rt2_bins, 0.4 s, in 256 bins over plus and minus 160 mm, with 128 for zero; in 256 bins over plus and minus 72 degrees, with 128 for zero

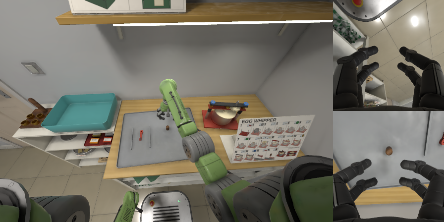R 568 -46 1002, 0 0 -100, 6 100 0, 52, tips 18 -39 141, 18 29 131, -18 28 131, -18 -30 131. L 130 255 546, -9 24 -97, -83 51 21, 40, tips 18 28 147, 18 -28 147, -18 -28 147, -18 28 147. Base. Camera 109 -4 1624, 64 -4 -77, -7 -100 0

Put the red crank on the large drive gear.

0 106 196 101 127 128 127 192 128 137 124 128 126 128 128 126 128 128 132 128 128 128 128 128 128 128 175 128 128 128 128 128 128 128 128 128 128 128 128 128 128 128
